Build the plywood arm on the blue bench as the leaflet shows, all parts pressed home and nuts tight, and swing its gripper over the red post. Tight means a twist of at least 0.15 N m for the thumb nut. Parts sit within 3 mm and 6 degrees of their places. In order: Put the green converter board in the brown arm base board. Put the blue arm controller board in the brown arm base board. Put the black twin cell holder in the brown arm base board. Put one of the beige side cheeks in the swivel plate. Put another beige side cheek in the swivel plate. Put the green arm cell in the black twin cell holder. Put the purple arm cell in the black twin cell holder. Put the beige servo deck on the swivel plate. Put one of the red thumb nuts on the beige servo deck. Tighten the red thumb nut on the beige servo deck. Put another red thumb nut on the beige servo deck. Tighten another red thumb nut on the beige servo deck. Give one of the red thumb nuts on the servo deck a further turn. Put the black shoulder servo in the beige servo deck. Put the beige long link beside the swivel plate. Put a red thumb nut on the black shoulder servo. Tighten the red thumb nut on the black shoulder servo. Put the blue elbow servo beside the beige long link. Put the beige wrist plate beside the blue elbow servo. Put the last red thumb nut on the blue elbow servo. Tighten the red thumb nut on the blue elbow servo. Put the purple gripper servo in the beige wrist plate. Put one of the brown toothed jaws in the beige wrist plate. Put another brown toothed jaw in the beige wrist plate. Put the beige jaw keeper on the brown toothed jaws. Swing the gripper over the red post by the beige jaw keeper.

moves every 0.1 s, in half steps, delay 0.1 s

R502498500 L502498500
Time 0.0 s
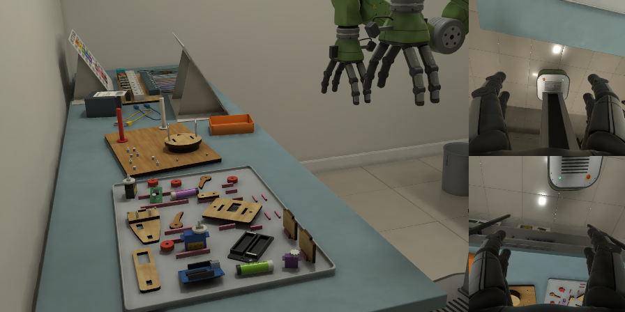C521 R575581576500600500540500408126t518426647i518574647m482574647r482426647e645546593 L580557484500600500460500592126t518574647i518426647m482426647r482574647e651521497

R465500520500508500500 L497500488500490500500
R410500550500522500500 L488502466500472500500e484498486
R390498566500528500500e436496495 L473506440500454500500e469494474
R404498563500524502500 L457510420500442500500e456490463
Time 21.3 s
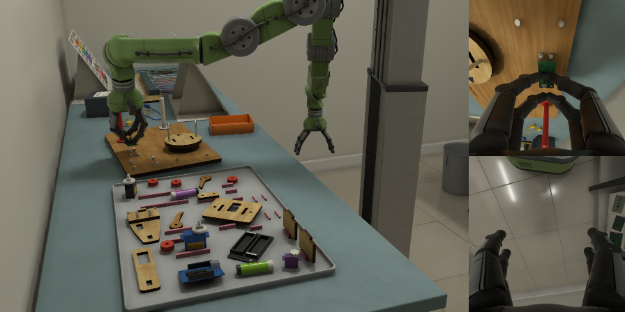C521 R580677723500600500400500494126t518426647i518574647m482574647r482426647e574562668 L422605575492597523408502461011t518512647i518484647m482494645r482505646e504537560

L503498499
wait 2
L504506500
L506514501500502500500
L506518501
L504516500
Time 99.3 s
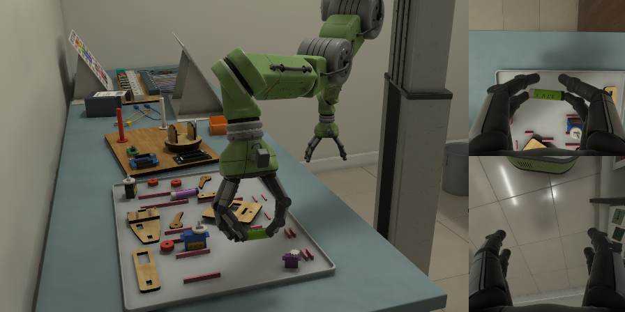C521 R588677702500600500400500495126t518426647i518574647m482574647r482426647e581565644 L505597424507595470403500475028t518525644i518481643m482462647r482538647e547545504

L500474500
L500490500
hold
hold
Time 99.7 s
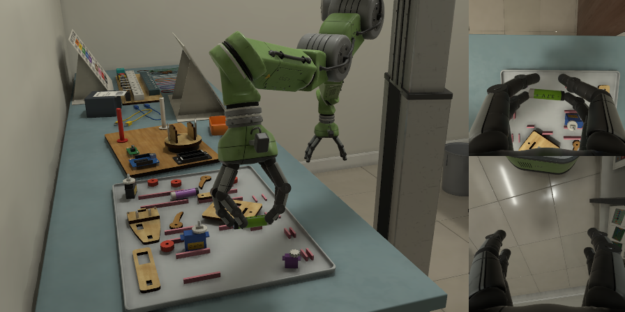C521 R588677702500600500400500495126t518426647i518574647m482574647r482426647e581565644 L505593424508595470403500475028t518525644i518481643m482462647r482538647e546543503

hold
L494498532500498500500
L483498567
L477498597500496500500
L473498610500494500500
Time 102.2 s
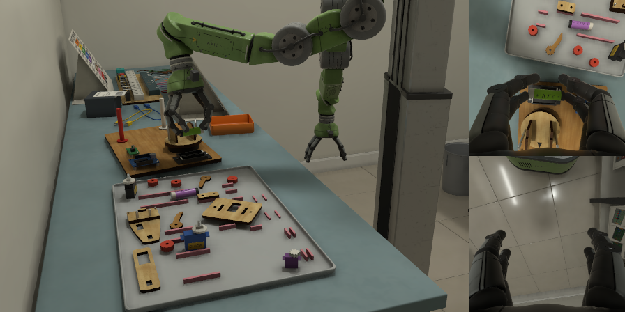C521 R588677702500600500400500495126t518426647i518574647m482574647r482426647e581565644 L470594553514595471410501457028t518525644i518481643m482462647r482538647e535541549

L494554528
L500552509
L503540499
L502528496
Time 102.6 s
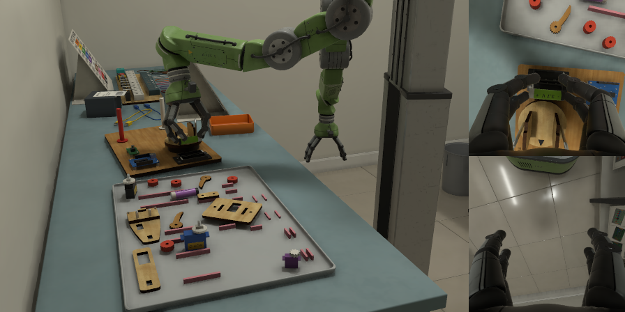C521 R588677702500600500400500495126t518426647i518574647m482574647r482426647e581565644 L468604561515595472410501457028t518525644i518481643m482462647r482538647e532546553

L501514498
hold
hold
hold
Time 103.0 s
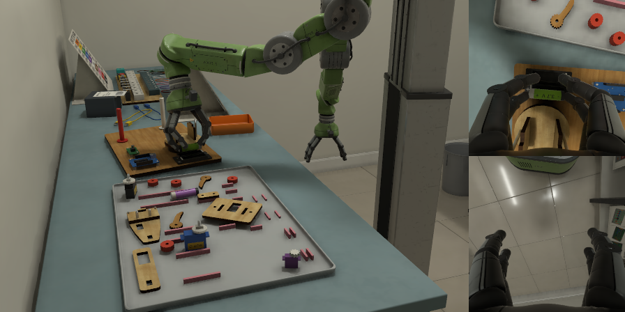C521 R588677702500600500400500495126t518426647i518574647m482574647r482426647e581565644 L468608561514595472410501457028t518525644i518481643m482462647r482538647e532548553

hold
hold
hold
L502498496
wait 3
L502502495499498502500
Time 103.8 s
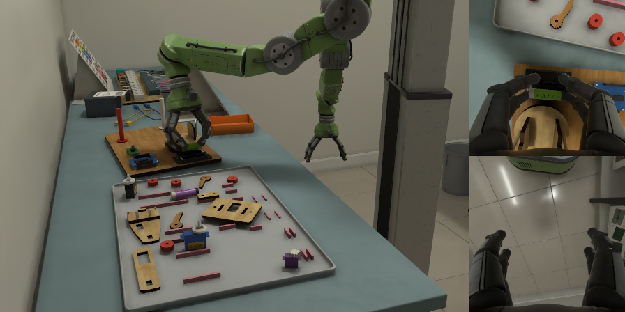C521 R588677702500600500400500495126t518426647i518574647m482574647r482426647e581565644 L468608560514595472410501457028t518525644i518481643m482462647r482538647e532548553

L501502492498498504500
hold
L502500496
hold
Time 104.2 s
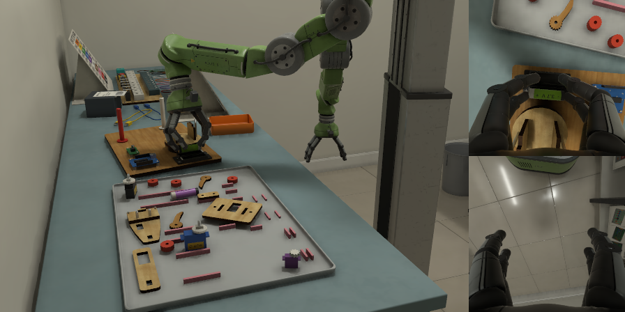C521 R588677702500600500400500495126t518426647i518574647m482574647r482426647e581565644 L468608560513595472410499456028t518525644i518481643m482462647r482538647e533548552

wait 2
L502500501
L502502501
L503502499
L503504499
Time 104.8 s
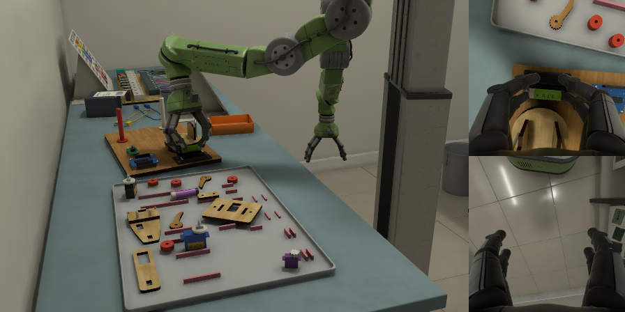C521 R588677702500600500400500495126t518426647i518574647m482574647r482426647e581565644 L468609560513595472410499456028t518525644i518481643m482462647r482538647e533549552

L503506499
L503508499
L503508499
L501508498501500503500
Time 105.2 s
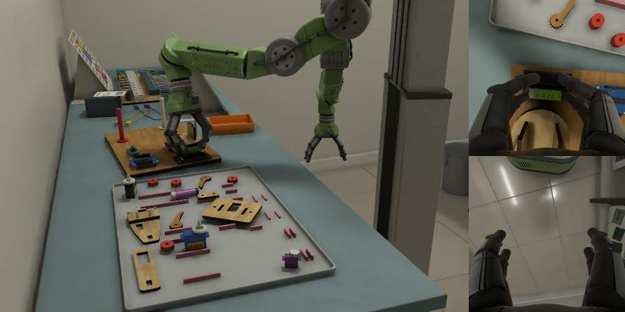C521 R588677702500600500400500495126t518426647i518574647m482574647r482426647e581565644 L468610560513595471410499456028t518525644i518481643m482462647r482538647e533549552

hold
hold
Lr500480496
hold
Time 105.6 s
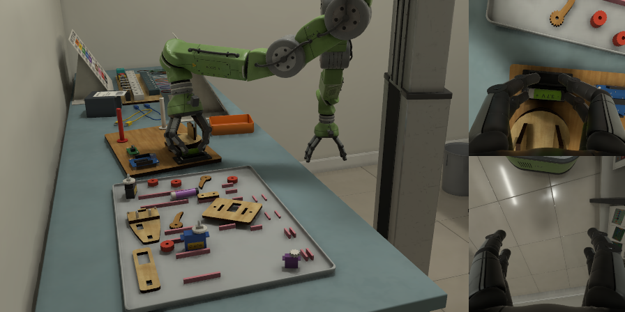C521 R588677702500600500400500495126t518426647i518574647m482574647r482426647e581565644 L468611560512595472410498456028t518525644i518481643m482462647r482537646e533550552

hold
Lt500502501i500498501m500518497r500482497
L503498499t500509502i500489503m500508499r500492499
Lt500516502i500478503m500498500r500503500
Lt500517502i500477503m500494500r500507500
L501492498m500493500r500507500
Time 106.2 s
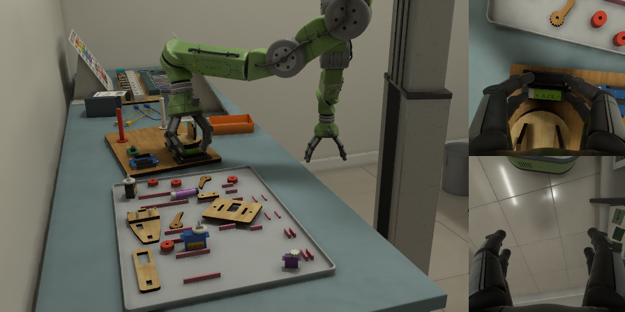C521 R588677702500600500400500495126t518426647i518574647m482574647r482426647e581565644 L468611560512595472410498456052t518536646i518468646m482460647r482539647e533550552

L501482498
L501468498m500498500r500502500
L503456499
L503448499
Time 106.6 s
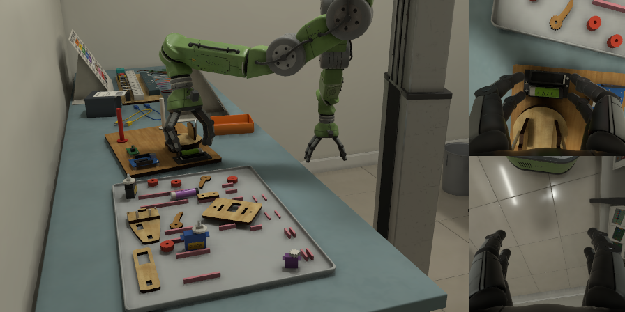C521 R588677702500600500400500495126t518426647i518574647m482574647r482426647e581565644 L468607560512595472410498456072t518544647i518456647m482455647r482545647e533549552

L503446499
L501454498
L501462498
L501478498
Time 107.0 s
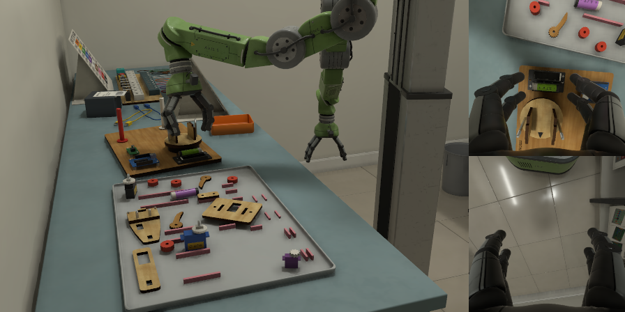C521 R588677702500600500400500495126t518426647i518574647m482574647r482426647e581565644 L468596560512595472410498456072t518544647i518456647m482455647r482545647e533544552

hold
hold
hold
L503498499
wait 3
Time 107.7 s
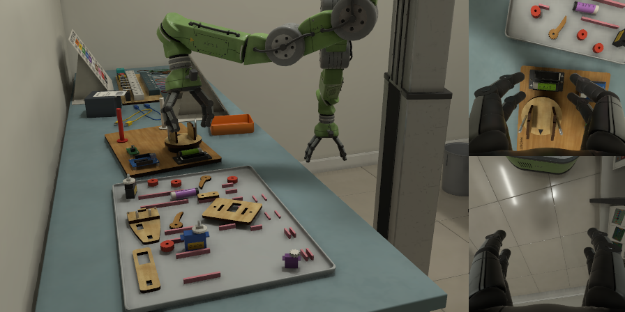C521 R588677702500600500400500495126t518426647i518574647m482574647r482426647e581565644 L468594560512595472410498456072t518544647i518456647m482455647r482545647e533543552

L500498476507502503500t500498500i500503500m500503500r500497500
L500498452515502506500t500494499i500509499m500509499r500491499
L502498431523504508500t500498500i500503500m500503500r500497500
L501498419526504510500t500501500i500498500m500499500r500501500
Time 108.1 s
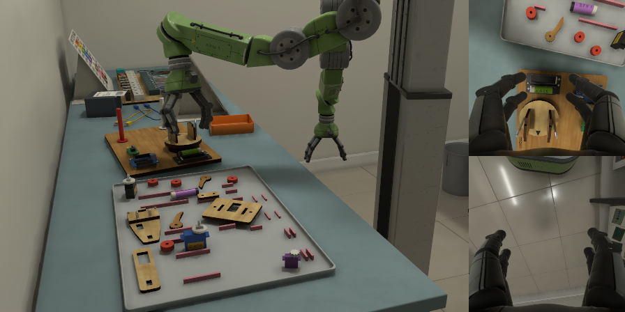C521 R588678702500600500400500495126t518426647i518574647m482574647r482426647e581565644 L468594554509597479410499457064t518541647i518461647m482460646r482540646e535544549

L501498415528504510500
L501498415528506510500
L501498415526506510500
L500498417526504511500
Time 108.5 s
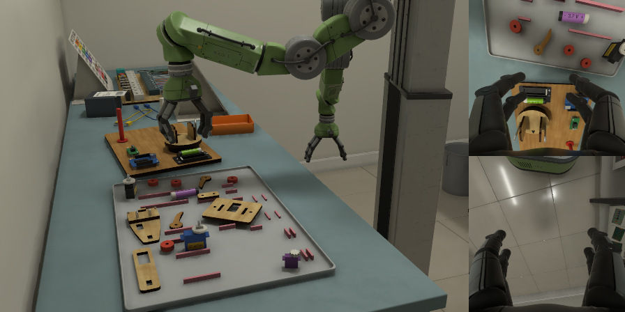C521 R588677702500600500400500495126t518426647i518574647m482574647r482426647e581565644 L467594537501600499408501461070t518543647i518457647m482457646r482543646e541548539

L500498417526504511500
L502498418527506512500
L501498428527506512500
L502504442526504511500
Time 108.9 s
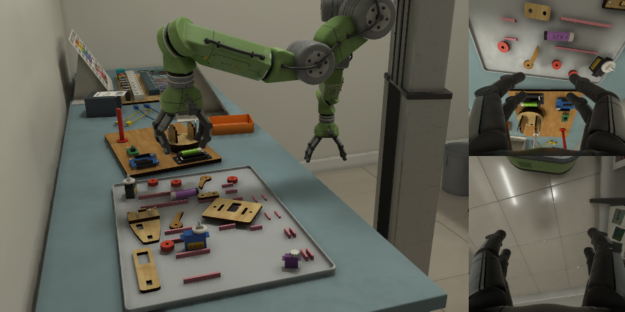C521 R588677702500600500400500495126t518426647i518574647m482574647r482426647e581565644 L467594520493598519407501464070t518543647i518457647m482457646r482543646e543550531

L501522444518502508500
L501540444513502506500
L501548463
L502548486
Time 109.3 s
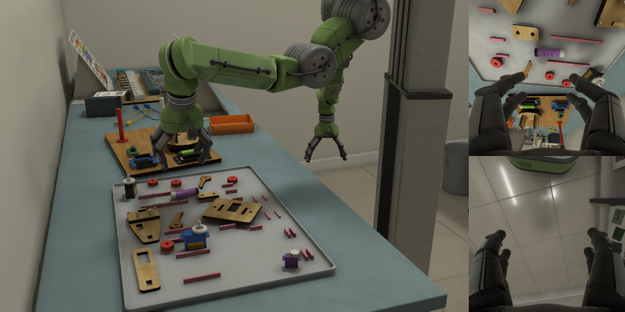C521 R588677702500600500400500495126t518426647i518574647m482574647r482426647e581565644 L466600509489594532406501467070t518543647i518457647m482457646r482543646e542550523

L503530499
hold
hold
L502498501499500502500
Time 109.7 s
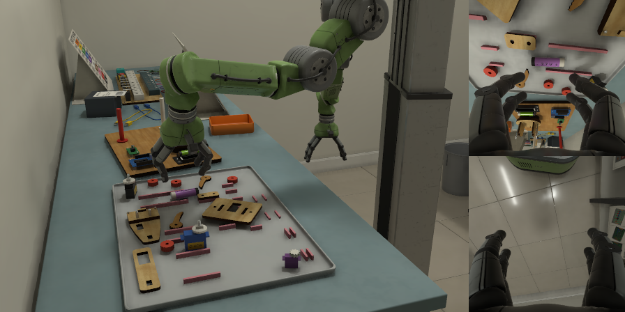C521 R588677702500600500400500495126t518426647i518574647m482574647r482426647e581565644 L466605508489594532406500466070t518543647i518457647m482457646r482543646e542552523

hold
hold
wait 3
L504498502
hold
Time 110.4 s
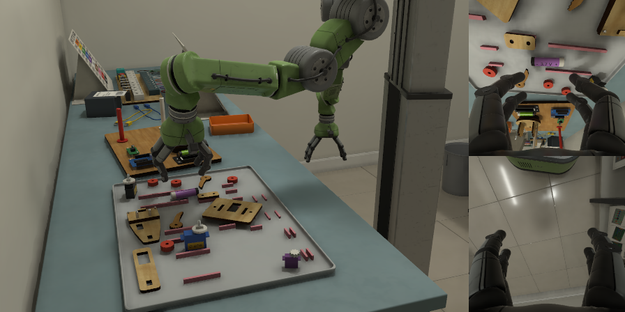C521 R588677702500600500400500495126t518426647i518574647m482574647r482426647e581565644 L466605508488594532406500467070t518543647i518457647m482457646r482543646e542552523

hold
hold
L502510501
L500522500
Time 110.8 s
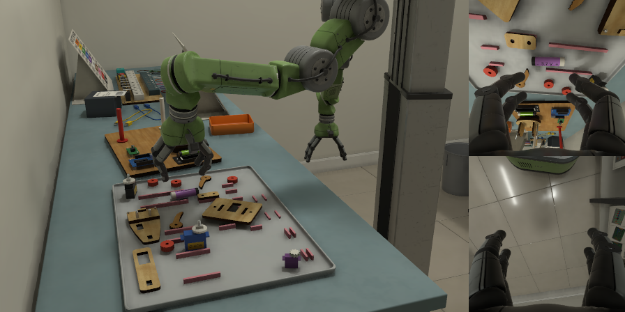C521 R588677702500600500400500495126t518426647i518574647m482574647r482426647e581565644 L467605508488594532406500467070t518543647i518457647m482457646r482543646e542552523

L500530500
L501530498
L501526498
L503522499
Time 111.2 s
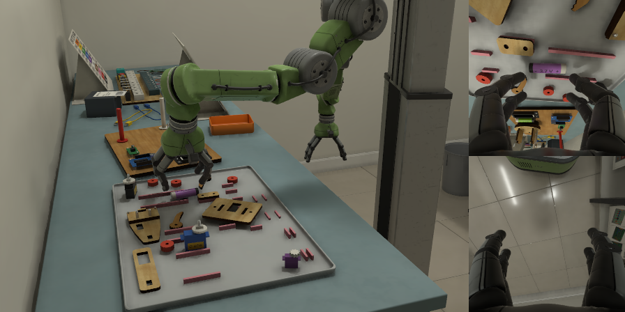C521 R588677702500600500400500495126t518426647i518574647m482574647r482426647e581565644 L466611508489594532406500467070t518543647i518457647m482457646r482543646e542554523

L504516502
L504512502
L502506501
hold
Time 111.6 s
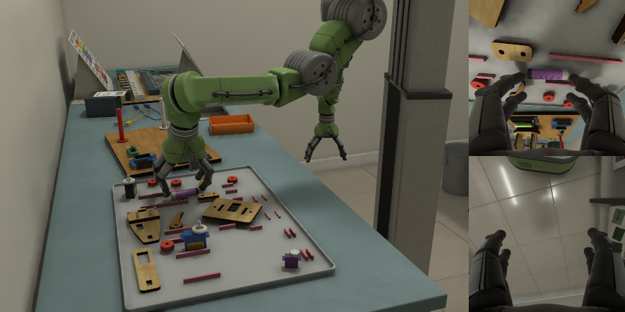C521 R588677702500600500400500495126t518426647i518574647m482574647r482426647e581565644 L466615508488594532406500467070t518543647i518457647m482457646r482543646e542554523

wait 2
Lt500495500i500505500m500506500r500494500
Lt500489500i500511500m500511500r500489500
Lt500488500i500512500m500512500r500488500
Lt500498500i500503500m500503500r500497500
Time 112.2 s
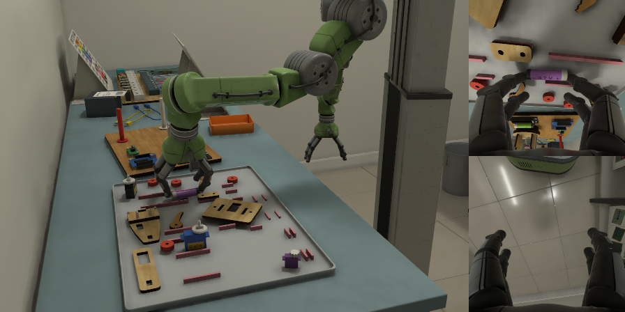C521 R588677702500600500400500495126t518426647i518574647m482574647r482426647e581565644 L466615508488594532406500467061t518538647i518461647m482464647r482536647e542555523

Lt500494499i500511498m500507499r500493499
L503500499t500489497i500520496m500513497r500487497
Lt500486497i500522495m500516496r500484496
Lt500481496i500525495m500516496r500484496
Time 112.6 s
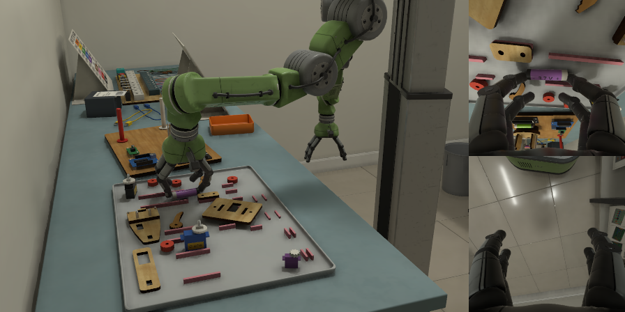C521 R588677702500600500400500495126t518426647i518574647m482574647r482426647e581565644 L466615508488594532406500467060t518538647i518462647m482474645r482526645e542555523

hold
Li500525495m500505499r500495499
hold
L502496501
L502492501
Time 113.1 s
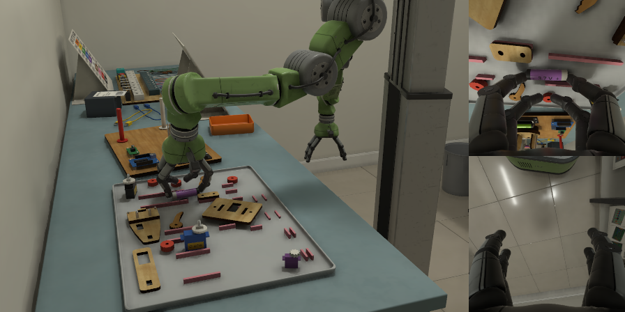C521 R588677702500600500400500495126t518426647i518574647m482574647r482426647e581565644 L466615508488594532406500467059t518537647i518462647m482486642r482514642e542555523

L502488501
L503484499
L503468499
L502446501
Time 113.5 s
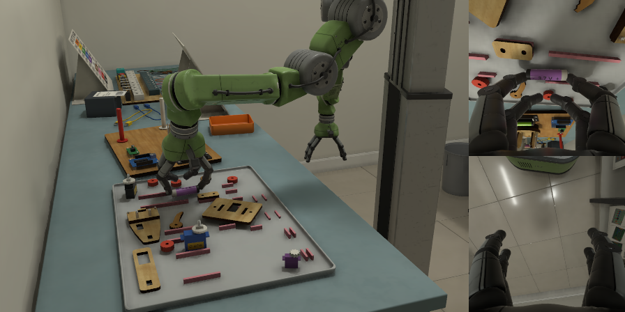C521 R588677702500600500400500495126t518426647i518574647m482574647r482426647e581565644 L466613508488594532406500467059t518537647i518462647m482486642r482514642e542554523

L500432500
L500428500
L502434501
L502444501
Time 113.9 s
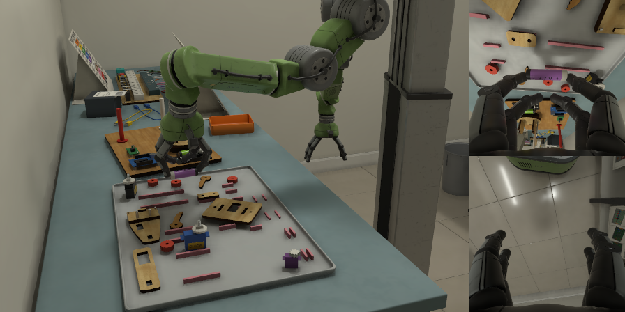C521 R588677702500600500400500495126t518426647i518574647m482574647r482426647e581565644 L466601508488594532406499466059t518537647i518462647m482486642r482514642e542551523

L502462501
hold
L503496499
hold
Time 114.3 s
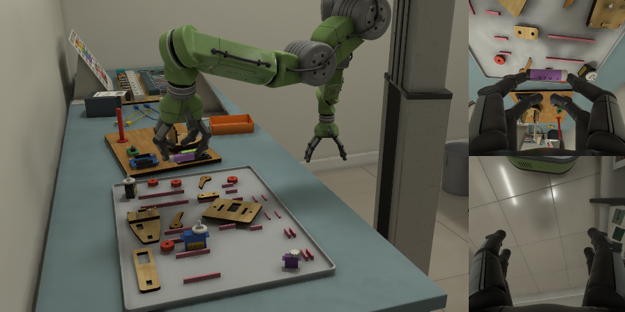C521 R588677702500600500400500495126t518426647i518574647m482574647r482426647e581565644 L466592508488594532406499466059t518537647i518462647m482486642r482514642e541549523

hold
hold
L503498532
L502498569501498498500
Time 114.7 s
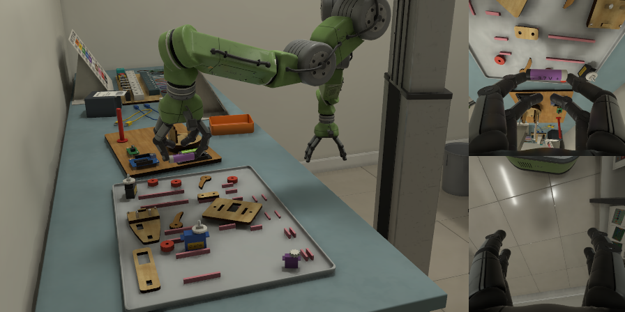C521 R588677702500600500400500495126t518426647i518574647m482574647r482426647e581565644 L466592509488594532406500466059t518537647i518462647m482486642r482514642e541549522

L504498598
L504498614500498500500
L503498622500496500500
L500498623
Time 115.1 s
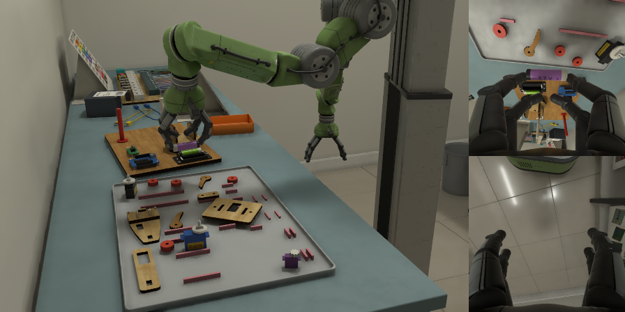C521 R588677702500600500400500495126t518426647i518574647m482574647r482426647e581565644 L467592530488594531406500465059t518537647i518462647m482486642r482514642e545552530

L501502621503498499500
L506510614503496499500
L511528588
L511548560
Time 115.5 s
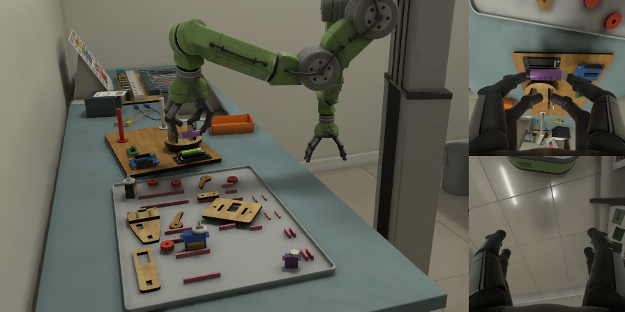C521 R588677702500600500400500495126t518426647i518574647m482574647r482426647e581565644 L467594555488594531407501462059t518537647i518462647m482486642r482514642e548555537

L505556528
L503552508
L502542496
L502528495
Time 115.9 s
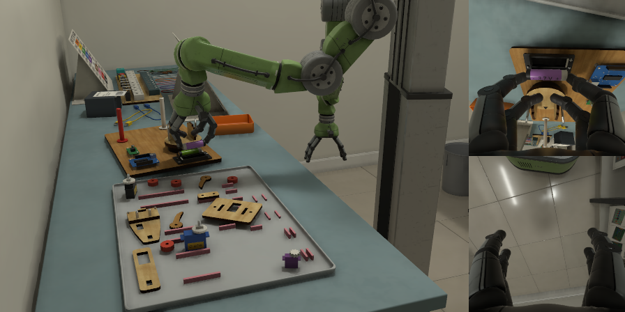C521 R588677702500600500400500495126t518426647i518574647m482574647r482426647e581565644 L468605561489594532407501462059t518537647i518462647m482486642r482514642e551558539

L502512496
L503504499
hold
hold
hold
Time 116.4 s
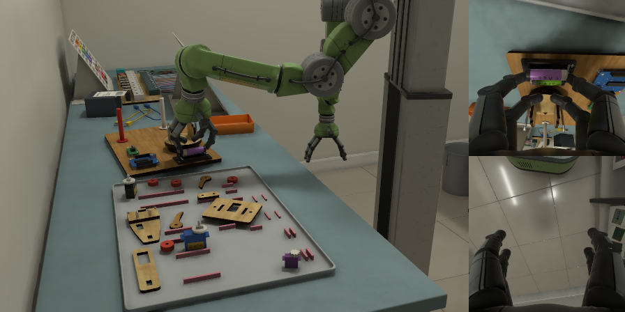C521 R588677702500600500400500495126t518426647i518574647m482574647r482426647e581565644 L468608561488594532407501462059t518537647i518462647m482486642r482514642e552559539

L500500496
L498502495499500502500
hold
hold
hold
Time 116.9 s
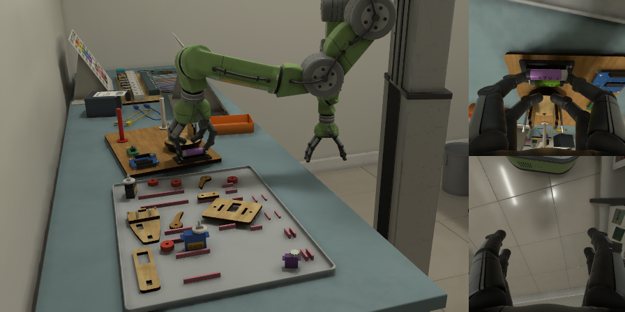C521 R588677702500600500400500495126t518426647i518574647m482574647r482426647e581565644 L467609560488594531407500462059t518537647i518462647m482486642r482514642e552559539

L503500499
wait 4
L503500499
L503502499
L503504499
L501504498
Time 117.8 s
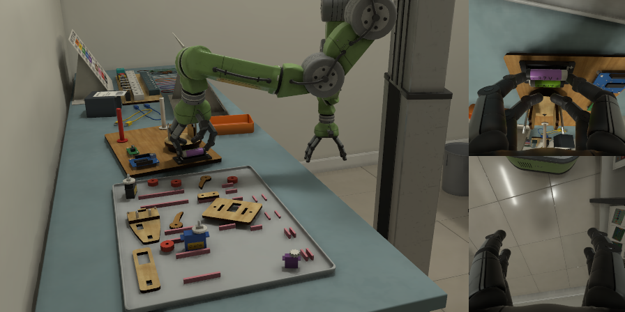C521 R588677702500600500400500495126t518426647i518574647m482574647r482426647e581565644 L468609560488594531407500462059t518537647i518462647m482486642r482514642e552560539

L501506498
L503508499
L503510499
hold
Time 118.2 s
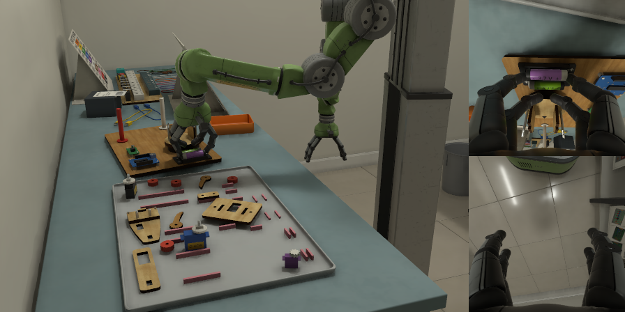C521 R588677702500600500400500495126t518426647i518574647m482574647r482426647e581565644 L468611560488594532407500462059t518537647i518462647m482486642r482514642e552560539

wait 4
Lt500491499i500513498
Lt500501500i500501500
Li500499500m500499500r500501500
L503498499t500501500i500499500m500498500r500502500
L503492499t500501500i500498500m500497500r500503500
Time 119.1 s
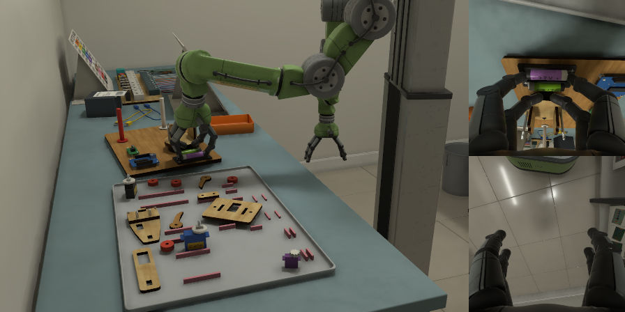C521 R588677702500600500400500495126t518426647i518574647m482574647r482426647e581565644 L468611560488594531407500462063t518539647i518460647m482486642r482514642e552560539

L501482498t500502500i500498500m500496500r500504500
L501466498t500509500i500491500m500484503r500516503
L503454499i500491500m500475504r500525504
L503448499t500505500i500494500m500476504r500524504
